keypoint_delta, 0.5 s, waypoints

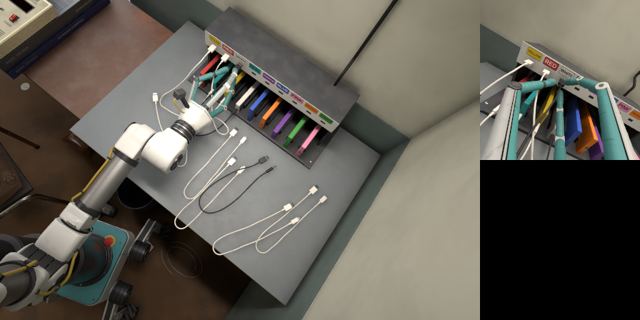R 32 694 472, 54 7 84, 84 0 -54, 20, tips 0 -16 199, 15 8 199, -14 8 199. Base. Camera 841, 8 95 31, 100 -8 0

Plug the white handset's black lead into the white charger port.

R502501499503498498495498503t500503500i497498500m504498500
